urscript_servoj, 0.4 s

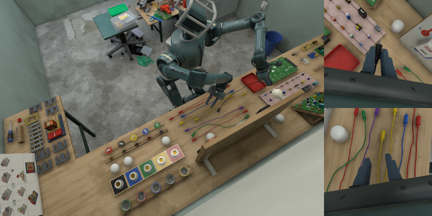R joints 121 11 -127 109 -73 94 -10, 385 -164 114, 2 -65 -76, -100 -3 0, 30. L joints 116 32 -110 97 -106 75 -98, 589 164 209, 59 16 -79, 26 -96 0, 13. Torso joints 317. Base. Camera 613 -752 1145, -38 29 -88, 71 70 -8
servoj([2.1149, 0.1895, -2.2201, 1.9054, -1.2777, 1.6412, -0.1713]) # right
rq_move(185) # right
servoj([2.0288, 0.5586, -1.9234, 1.6877, -1.8542, 1.3027, -1.7036]) # left
rq_move(225) # left
set_torso([0.317])
set_base([0.000, 0.000, 0.0000])

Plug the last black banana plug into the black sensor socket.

servoj([2.0217, 0.0116, -2.1716, 1.6511, -1.2457, 1.6888, -0.2148]) # right
servoj([1.9498, 0.6651, -1.9802, 1.6829, -1.9661, 1.1846, -1.7433]) # left
rq_move(254) # left
set_base([0.000, 0.000, -0.0001])
